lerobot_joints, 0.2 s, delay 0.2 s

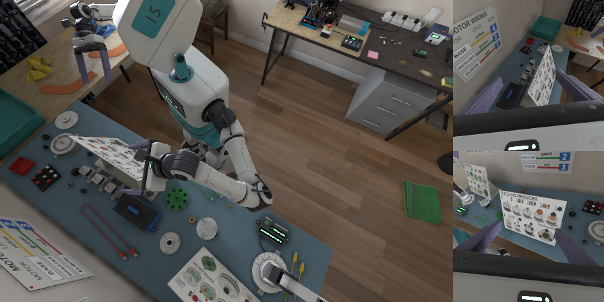R joints 88 108 -53 126 -42 74 -4, 330 -292 421, 44 63 -64, 59 -74 -32, 128. L joints 78 71 -29 118 -67 79 16, 422 203 484, 49 -65 -58, -69 -70 20, 128. Torso joints 380. Base. Camera 340 567 1100, -29 -31 -91, -75 66 1
{"right_j1.pos": 88.3, "right_j2.pos": 108.1, "right_j3.pos": -52.6, "right_j4.pos": 125.5, "right_j5.pos": -42.3, "right_j6.pos": 73.9, "right_j7.pos": -3.7, "right_grip.pos": 100, "left_j1.pos": 77.6, "left_j2.pos": 71.2, "left_j3.pos": -29.1, "left_j4.pos": 118.3, "left_j5.pos": -67.1, "left_j6.pos": 79.5, "left_j7.pos": 15.9, "left_grip.pos": 100, "t1.pos": 379.8, "forward.pos": 0.0, "left.pos": 0.0, "turn_left.pos": 0.0}

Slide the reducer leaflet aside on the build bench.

{"right_j1.pos": 88.3, "right_j2.pos": 108.3, "right_j3.pos": -52.6, "right_j4.pos": 125.7, "right_j5.pos": -42.3, "right_j6.pos": 73.8, "right_j7.pos": -3.7, "right_grip.pos": 100, "left_j1.pos": 77.7, "left_j2.pos": 71.2, "left_j3.pos": -29.1, "left_j4.pos": 118.3, "left_j5.pos": -67.1, "left_j6.pos": 79.6, "left_j7.pos": 15.9, "left_grip.pos": 100, "t1.pos": 379.8, "forward.pos": 0.0, "left.pos": 0.0, "turn_left.pos": 13.1}
